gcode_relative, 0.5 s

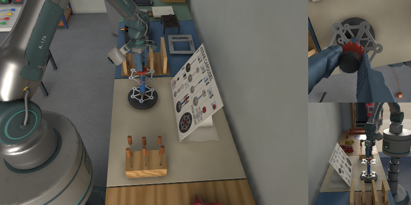R 520 295 239, 1 -1 -100, -77 -64 0, 32. Base. Camera 221 -485 944, 29 59 -75, 90 -43 1

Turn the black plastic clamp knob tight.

G91 G1 X-2.7 Y7.9 Z0.5 A0.3 B0.3 C-28.2 S0.0
